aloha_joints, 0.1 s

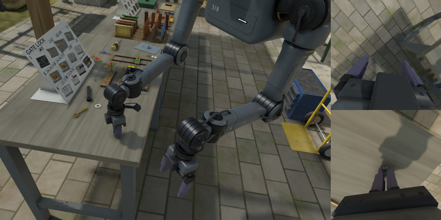R joints 12 -4 -18 72 6 -85 17, 481 -107 16, 0 0 -100, 9 100 0, 12. L joints -5 0 1 106 2 -91 -3, 441 253 107, 18 0 -98, 0 -100 0, 94. Torso joints 628. Base. Camera 743 565 761, -46 -61 -64, -84 54 10
[-0.080, -0.006, 0.016, 1.852, 0.033, -1.596, -0.050, 1.00, 0.210, -0.078, -0.306, 1.261, 0.108, -1.482, 0.302, 0.12, 0.628, 0.000, 0.000, 0.000]

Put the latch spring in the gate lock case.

[-0.080, -0.006, 0.016, 1.852, 0.033, -1.595, -0.050, 1.00, 0.206, -0.074, -0.310, 1.292, 0.110, -1.508, 0.303, 0.00, 0.628, 0.000, 0.000, 0.000]
